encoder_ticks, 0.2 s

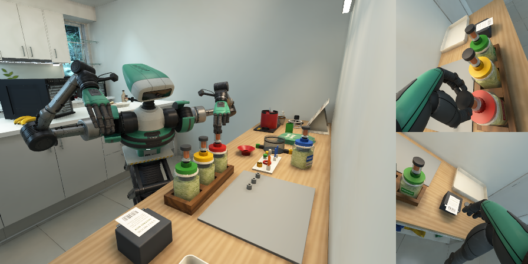R joints 101 63 -32 120 -88 110 -144, 424 -241 319, 1 -1 -100, 96 27 0, 96, tips 15 -12 123, 21 106 124, 4 106 125, -13 107 122, -28 104 102. L joints 144 87 -93 129 107 -79 13, 414 244 238, 2 -1 -100, -84 55 -2, 34, tips 15 -22 124, 24 -71 125, 6 -72 125, -10 -43 56, -22 -41 51. Torso joints 145. Base. Camera 1198 -263 491, -86 44 -27, 46 89 -1
3200,2770,1685,3412,1042,3296,413,96,15,-12,123,21,106,124,4,106,125,-13,107,122,-28,104,102,3688,3042,991,3517,3262,1148,2199,34,15,-22,124,24,-71,125,6,-72,125,-10,-43,56,-22,-41,51,145,0,0,2048

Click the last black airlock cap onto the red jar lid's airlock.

3201,2769,1685,3412,1041,3297,413,96,15,-12,123,21,106,124,4,106,125,-13,107,122,-28,104,102,3687,3042,990,3517,3262,1148,2199,21,15,-22,124,24,-71,125,6,-72,125,-10,-43,56,-21,-41,51,145,0,0,2048
